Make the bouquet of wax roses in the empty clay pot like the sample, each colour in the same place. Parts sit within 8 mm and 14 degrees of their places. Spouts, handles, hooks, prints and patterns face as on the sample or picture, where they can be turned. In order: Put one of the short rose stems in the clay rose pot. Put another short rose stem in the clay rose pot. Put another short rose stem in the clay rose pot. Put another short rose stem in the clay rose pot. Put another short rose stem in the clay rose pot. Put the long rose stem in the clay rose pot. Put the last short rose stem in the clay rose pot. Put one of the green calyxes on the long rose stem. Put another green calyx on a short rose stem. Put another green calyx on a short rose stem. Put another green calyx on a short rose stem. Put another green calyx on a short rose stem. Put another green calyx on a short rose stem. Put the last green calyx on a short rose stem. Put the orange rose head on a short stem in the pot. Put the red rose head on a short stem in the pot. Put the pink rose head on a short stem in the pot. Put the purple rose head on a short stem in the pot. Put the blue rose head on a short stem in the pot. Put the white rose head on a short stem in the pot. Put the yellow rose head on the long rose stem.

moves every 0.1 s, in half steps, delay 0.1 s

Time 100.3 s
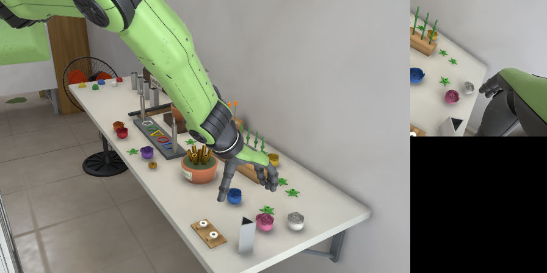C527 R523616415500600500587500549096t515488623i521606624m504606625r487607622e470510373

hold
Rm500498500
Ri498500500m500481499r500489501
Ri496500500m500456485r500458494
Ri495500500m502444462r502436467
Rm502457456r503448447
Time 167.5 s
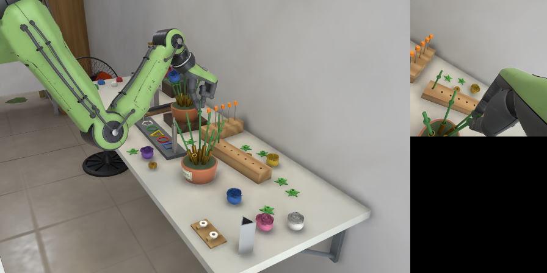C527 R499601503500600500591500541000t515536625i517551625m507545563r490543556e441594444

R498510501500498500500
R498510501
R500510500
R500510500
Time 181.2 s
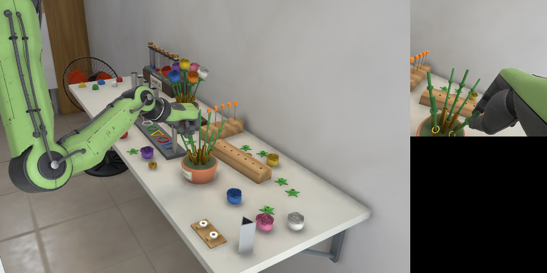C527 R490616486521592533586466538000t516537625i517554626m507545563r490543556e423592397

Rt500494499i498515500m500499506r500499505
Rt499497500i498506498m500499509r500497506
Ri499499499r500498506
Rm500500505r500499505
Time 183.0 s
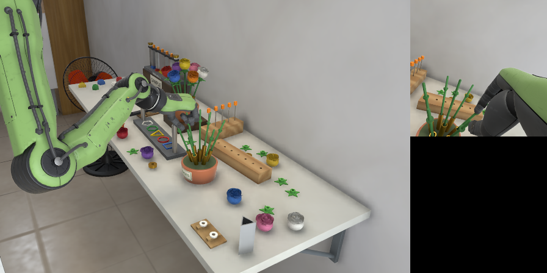C527 R488608484521592534588467534006t515532624i516562626m506543574r490540566e426589393

Rt500474502i499529501
Rt500463500i499534500
Rt500468498i500531496
Rt500478496
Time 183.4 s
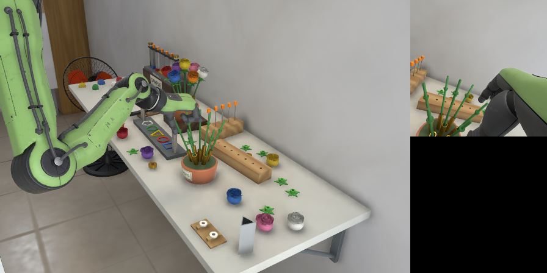C527 R488608484521592534588467534050t515503627i515593627m506543574r490540566e426589393

hold
hold
hold
hold
hold
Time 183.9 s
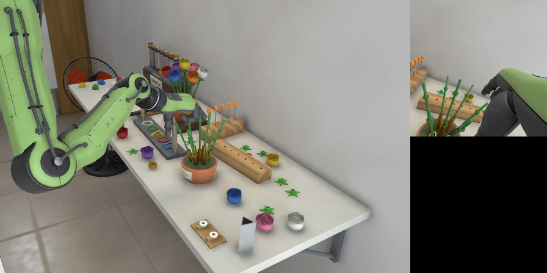C527 R488608484521592534588467534072t515488623i515605624m506543574r490540566e426589393

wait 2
R518512491497506502500t500502500i500496501
R541526478491514505500t500510501i500485501
R563536454483522508500t500515501i500484498
R575542434479530509500t500515497i500487494
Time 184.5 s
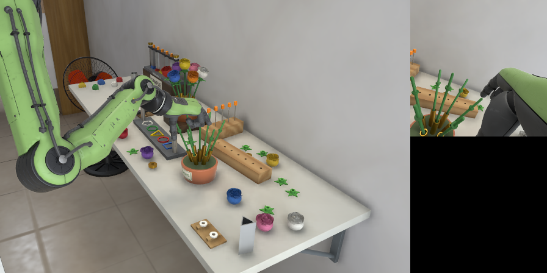C527 R496613479520594526592473528056t515496624i515591625m506543574r490540566e431588393

R590548437481530508500t500513491i501487483
R603556450485528507500t500514483i501489485
R610562462488526507500i501490490
R612566468489526509500t501512490i501490497
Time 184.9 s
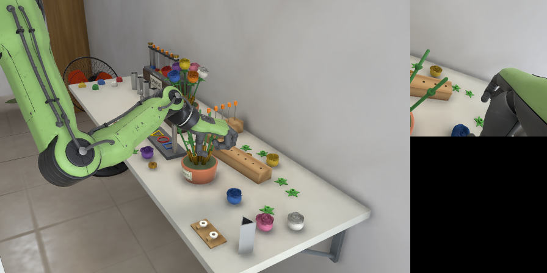C527 R514624468519598512597480513033t516513613i516577609m506543574r490540566e437586396

R609570471491526512500t501511497i501494500
R605572472493526513500t502510499i501495500
R592570471495526516500t500502500i500496500
R575560469496528518500
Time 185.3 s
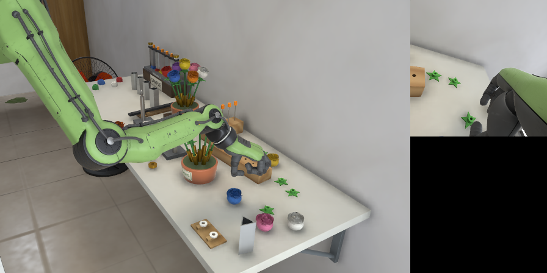C527 R538642461509600502599491492016t517525607i517569608m506543574r490540566e450588417

R551542471498524514500t500498500
R532522473499520511500t500502500i500499500
R515508481t501504500
Rt500501499i500497499
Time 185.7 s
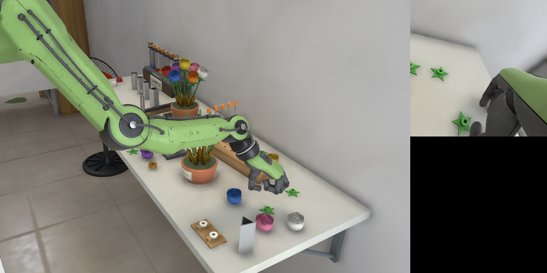C527 R546649456500600500598500478016t517524607i517567608m506543574r490540566e457585426

Rt500503499i501495498m501500498r500500498
R499500498500500500500t500500499i500499499m500501500r500500501
R500500500t500503499i500498499m500501499r500500499
R501502502t500500501i499503501m500500501r500500501
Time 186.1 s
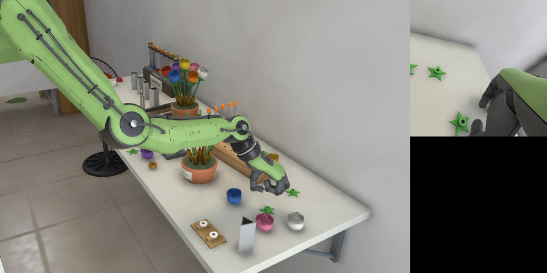C527 R546649456500600500597500478012t517527606i518565607m506543573r490540565e458584426

R502518503500496500500m500500501
R504536505500490500500
R504546505500488500500
R504548502500488500500
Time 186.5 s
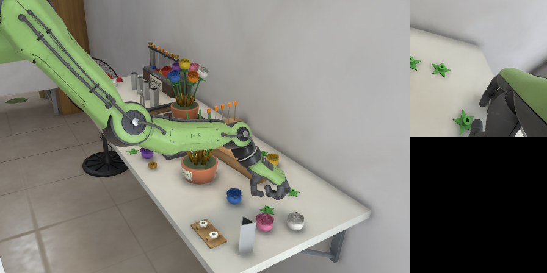C527 R547655456500600500599500483013t517527607i517567608m506544574r490540566e459584430

R502542499500490500500
R500532500502492499500
R500524500502494499500
R500518500500496500500
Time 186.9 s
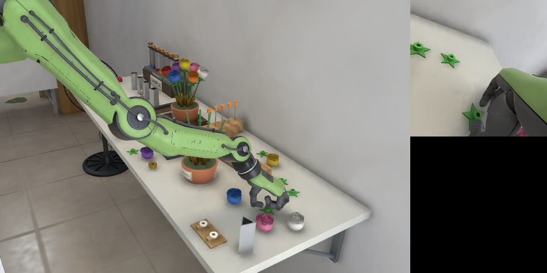C527 R547663456500600500599500489013t517527607i517567608m506544574r490540566e460582434

hold
hold
hold
R499500498t501504500i501496500
Rt501505500i501495500
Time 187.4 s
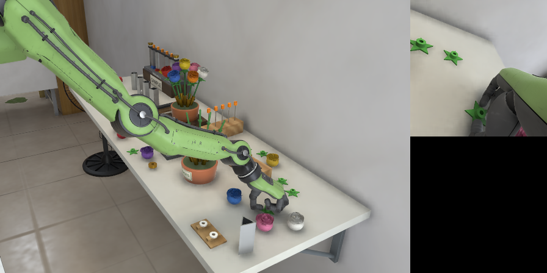C527 R547664456500600500600500490013t517527607i517567608m506544574r490540566e461582435

Ri501495500
Ri500495500
Ri500495500
Rt500498499i500499499
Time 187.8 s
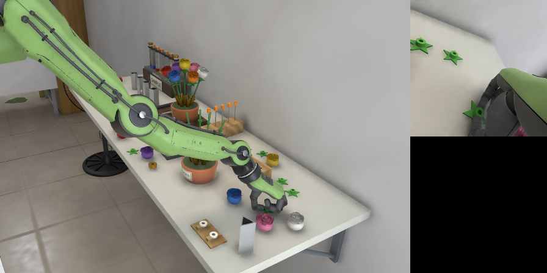C527 R547664456500600500600500490006t518531607i518562608m506544574r490540566e461582435

Rt500501498i501498498m500500499r500500499
Rt500505497i501494497m500500497r500500497
Rt500507498i501493498
Rm500500497r500500497
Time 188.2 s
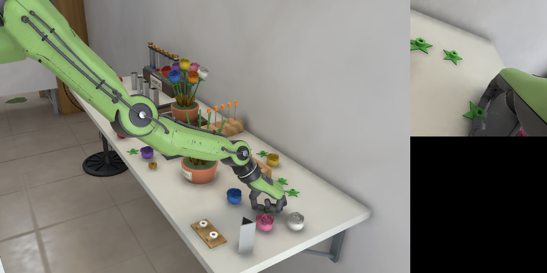C527 R547664456500600500600500490004t518532605i519559607m506544572r490540564e461582435

Rm500500497r500500497
Rt501506498i501494498m500500497
Ri501494497m500500497r500500497
R500498500m500500497r500501497
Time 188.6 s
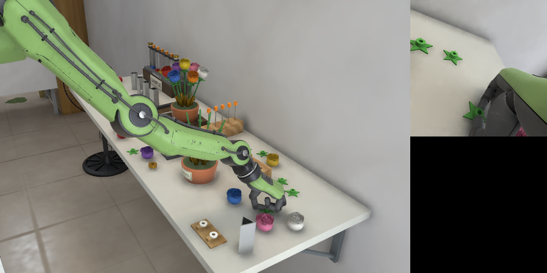C527 R547664456500600500600500490003t518533606i518558608m506544569r490540561e461582435

R500484500500504500500
R500462503500508500500m500500497r500501498
R488438514498506501500
R475420527494504502500m500501497r500501498
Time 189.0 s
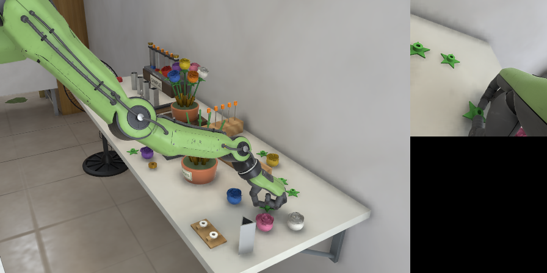C527 R547658457500600500599500487003t518533606i518558608m506544565r490541558e458584430

R460408539492498503500
R450402549491492505500
R442402555491486505500
R437402556492482503500
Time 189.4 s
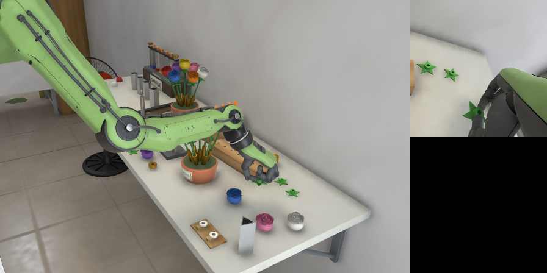C527 R538638465498600494599501490003t518533606i518558608m506545563r490542556e454587425

R435404556492478503500
R434404559494474502500
R435408563496470501500
R436410568499470498500
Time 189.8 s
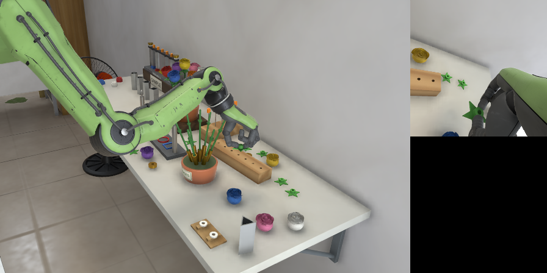C527 R525620475498599490600502504003t518533606i518558608m506545563r490542556e452588426

R434418574504468499500
R432430581507468499500
R432450581511470501500
R433470577512474503500
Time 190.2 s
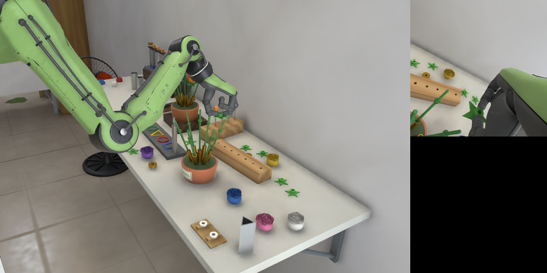C527 R509601491502600493596500529003t518533606i518558608m506545563r490542556e447592438

R444494559511482504500
R461512538508488504500
R479516519
R491508507501498502500
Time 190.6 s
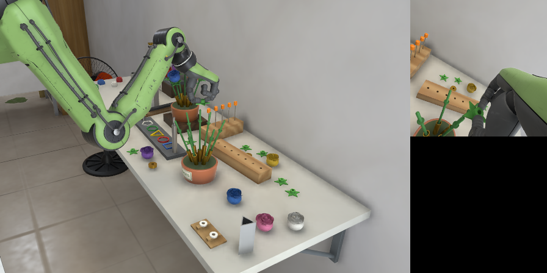C527 R500600502501600500592500540003t518533606i518558608m506545563r490542556e442594443

hold
hold
R501500502500500500500
hold
hold
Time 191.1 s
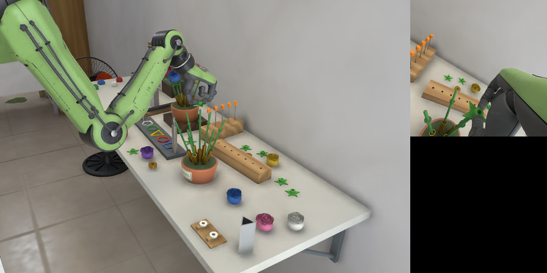C527 R499601503500600500591500541003t518533606i518558608m506545563r490542556e440595444

R501504502499496498500
R501508502498494497500
R500510503498494497500
R500510503500496497500
R500510503499496498500
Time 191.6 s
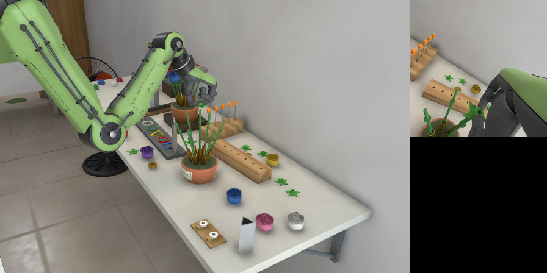C527 R499602503501600499590499544003t518533606i518558608m506545563r490542556e440595443

R501510502
R500510500
R500512500
R500512500
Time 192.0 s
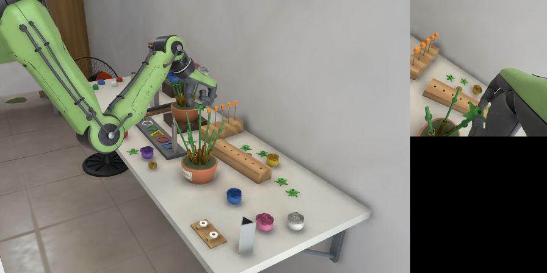C527 R499605503502600499589499546003t518533606i518558608m506545563r490542556e438596442

R500510500
R499510498
R499510498
R500510500
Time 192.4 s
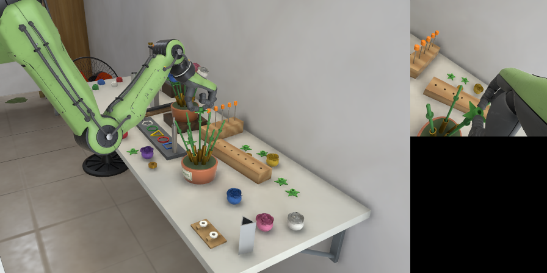C527 R499607503502600499589499546003t518533606i518558608m506545563r490542556e437596441

R500510500500498500500
R498512501
R499512498
R499510498
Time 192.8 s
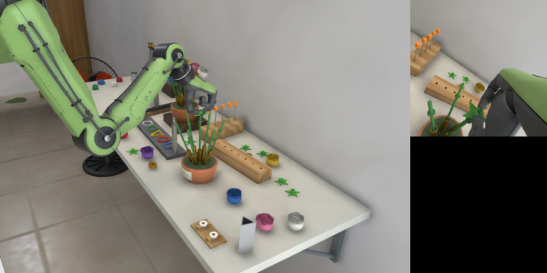C527 R499610503502600499588499547003t518533606i518558608m506545563r490542556e437597441

R500510500
R500510500
R500510500
R499512498t499505498i501493496r500501500
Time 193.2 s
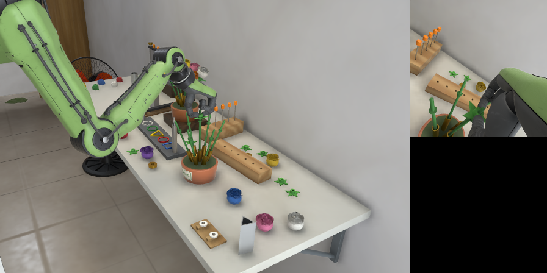C527 R499612503502600499588499547003t518533606i518558608m506545563r490542556e436597440

R499510498
hold
hold
Rt500504498i501494497
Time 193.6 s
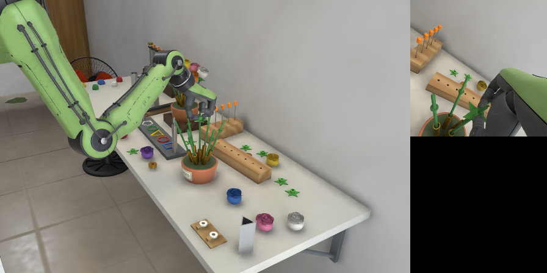C527 R499614502502600499588499547003t517533606i518558608m506545563r490543556e435597439

Rt500502499i500497499
Rt500499500i500501500
R500500500t500498501i500502500
Rt500496501i500503499
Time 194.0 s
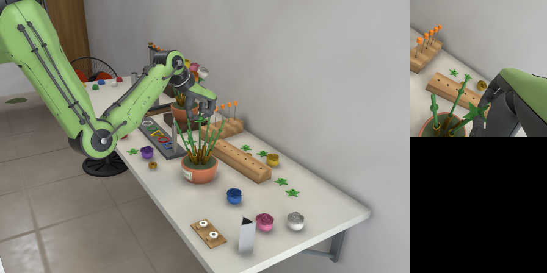C527 R499614502502600499588499547005t517533607i518560608m506545563r490543556e435597439

Rt500495500i500504499
Rt500495499i499506500m500499504r500498504
Rt500498499i499504500m500499507r500499505
Rm500498507r500499505
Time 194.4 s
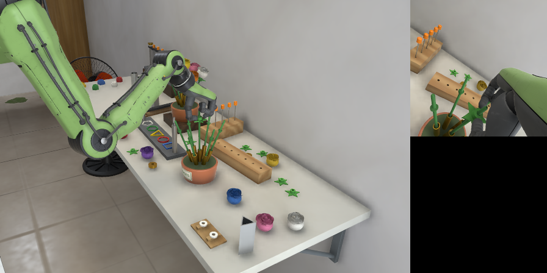C527 R499614502502600499588499547012t517527606i518565608m506544565r490542558e435597439

Rt501501500m500500506r500499506
Rm500500505
Rr500499504
hold
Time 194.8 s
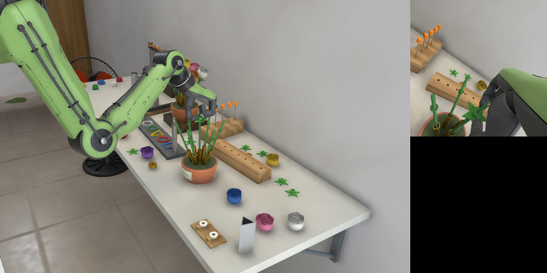C527 R499614502502600499588499547012t517528606i517566607m506543572r490541564e435597439

hold
R500484500
R500462503i500501500
R502448499502502499500
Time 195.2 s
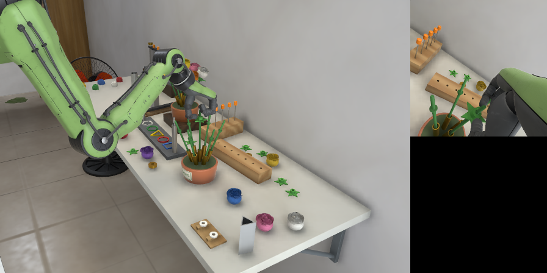C527 R499610503502600499588499547012t517528606i517566608m506543574r490540566e436597441

R502444493500504497500t500499500
R504452482502508496500
R506468475504510495500
R504484479502506496500
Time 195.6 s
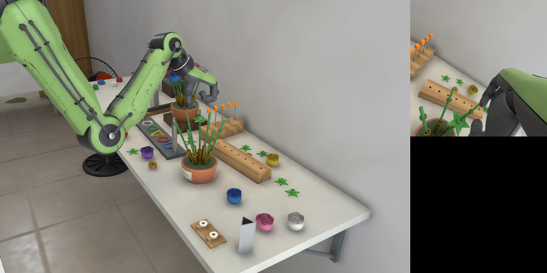C527 R500601500505600500590496543013t517527606i517567608m506543574r490540566e440595441

R503494490
hold
hold
R500500500500500500500
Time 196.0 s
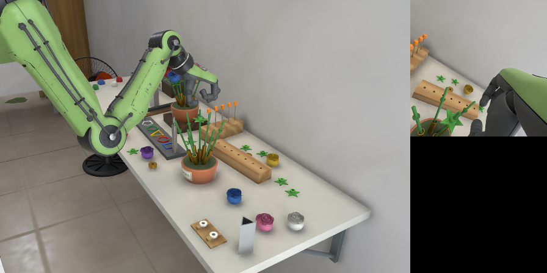C527 R500600498506600500591495541013t517527606i517567608m506543574r490540566e441595438

B500500493
B500500480
B500500462
R500500497 B500500448
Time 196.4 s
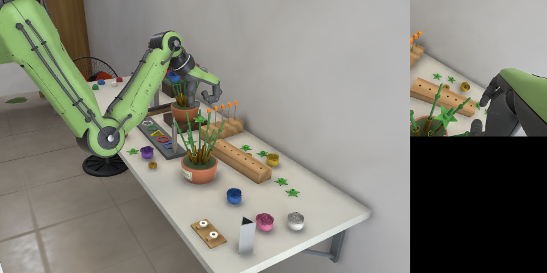C527 R503599491506600499593495536013t517527606i517567608m506543574r490540566e440595434

B500500438
B500500432
B500500431
B500500435
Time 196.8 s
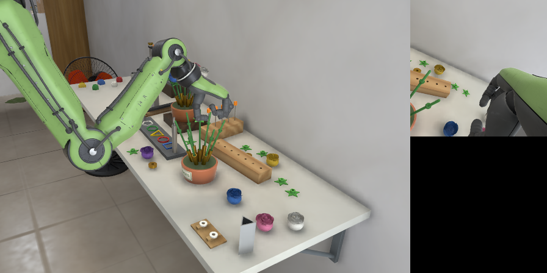C527 R507600466506600498598494519013t517527606i517567608m506543574r490540566e437595423

B500500443
B500500455
B500500470
B501500488
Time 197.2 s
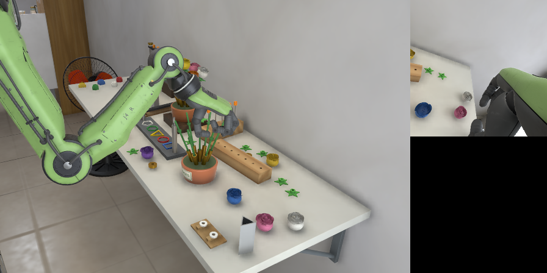C527 R507600441506600498600494503013t517527606i517567608m506543574r490540566e430595409

R500500503 B508500504
B522500518
B537501529
R512506506 B549502537
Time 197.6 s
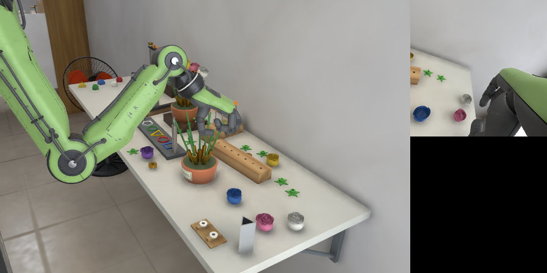C527 R514599451506600498600494507013t517527606i517567608m506543574r490540566e439595415

B554502539
R505502506 B552502536
B544501531
R490494497 B531501523
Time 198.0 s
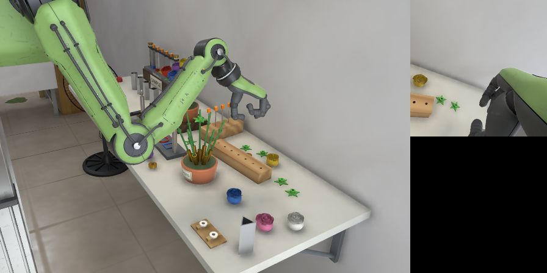C527 R535600479505600498598495518013t517527606i517567608m506543574r490540566e462595434

B515500511
R494496492
hold
hold
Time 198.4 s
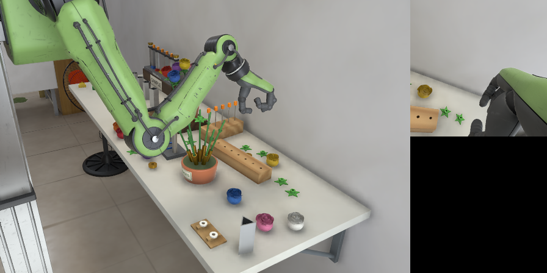C527 R537599482506600499598495520013t517527606i517567608m506543574r490540566e466595437

hold
hold
hold
hold
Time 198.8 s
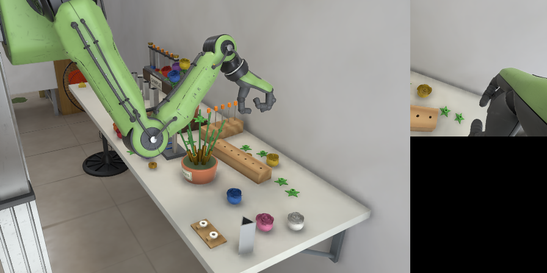C527 R537600483506600498598495520013t517527606i517567608m506543574r490540566e466595437

hold
hold
R516516508497496500500
R535534513496492501500
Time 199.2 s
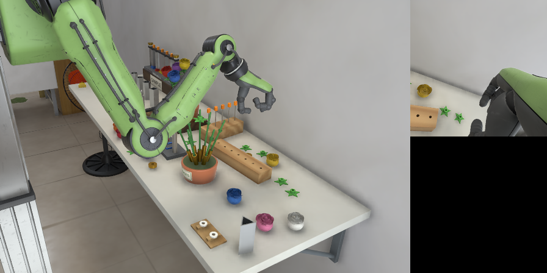C527 R537600483506600498598494520013t517527606i517567608m506543574r490540566e466595437

R550558519492488503500
R558576523490484503500
R560590522490482500500
R559598520490480497500
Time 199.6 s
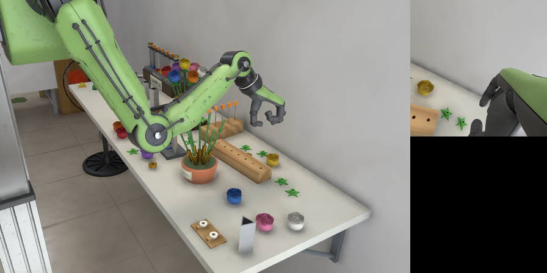C527 R550616487505600492595498532013t517527606i517567608m506543574r490540566e469594443

R556604517489476496500
R554604514487474493500
R545598508487474493500
R538586506487476493500
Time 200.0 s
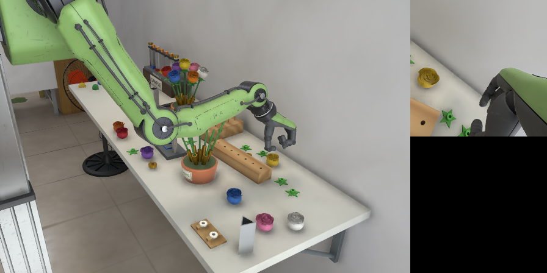C527 R560635490509598484589499546013t517527606i517567608m506543574r490540566e472592447

R526564505489482493500
R515546503494488495500
R506524501496494498500
hold
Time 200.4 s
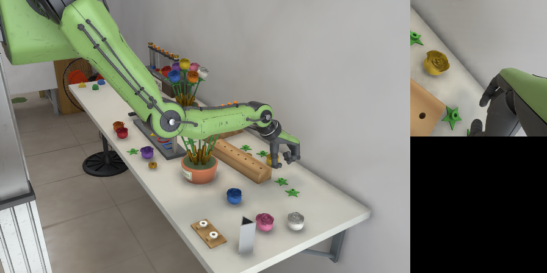C527 R565648491514597479582500557013t517527606i517567608m506543574r490540566e475589452

hold
hold
R499518506500496500500
R500536513500494500500
R500548513500494500500
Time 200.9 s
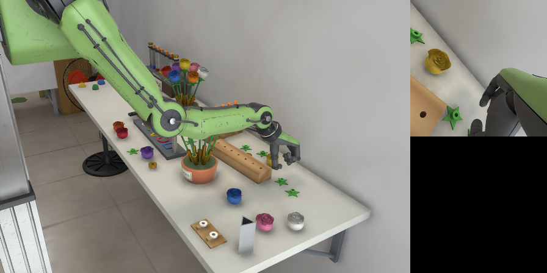C527 R565651491515597479581500558013t517527606i517567608m506543574r490540566e476588454

R502550509
R501542504500498500500
R500532503500498500500
R498516501
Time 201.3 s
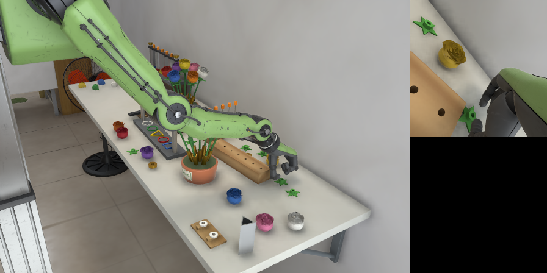C527 R566660493515597479580500560013t517527606i517567608m506543574r490540566e480585457

hold
R500500500
hold
hold
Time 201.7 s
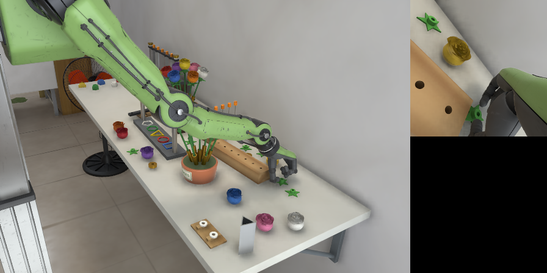C527 R565662493515597479580500561013t517527606i517567608m506543574r490540566e480585458

hold
R500504500
R500510500
R498512501
hold
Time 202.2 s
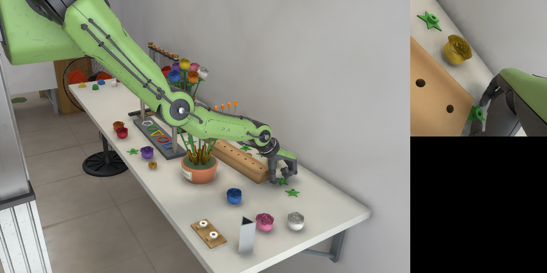C527 R565664493515597479580500561013t517527606i517567608m506543574r490540566e481584458

R500502500
hold
hold
hold
